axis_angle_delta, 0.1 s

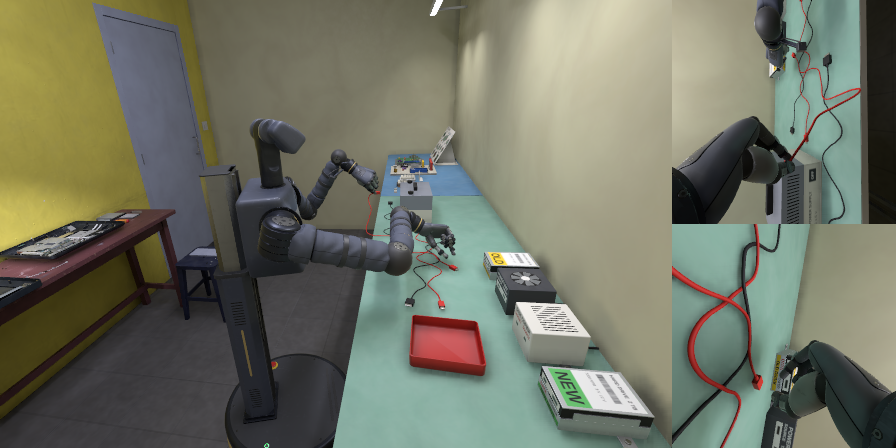R 643 -27 55, 33 -72 -61, 91 42 1, 11, tips 15 29 124, 15 65 125, 6 43 75, -10 41 66, -21 39 60. L 462 395 186, 52 32 -79, -53 85 0, 0, tips 15 -38 125, 16 -53 126, 6 -44 67, -10 -42 59, -21 -40 54. Base. Camera 147 -1059 627, 8 93 -37, 99 -12 -6

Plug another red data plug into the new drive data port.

right position: 0.0 0.0 -0.4; rotation: 0.52 0.65 -0.55 0.1; gripper: 1.0; thumb: 0.0 0.0 0.0; index: 0.0 0.0 0.0; middle: 0.0 0.0 0.0; ring: 0.0 0.0 0.0; little: 0.0 0.0 -0.1
left position: 0.0 0.0 0.0; thumb: 0.0 -0.8 -0.2; index: 0.2 0.8 -0.2; middle: 0.0 0.0 0.0; ring: 0.0 0.0 0.0; little: 0.0 0.0 0.0
base: 0.0 0.0 0.0
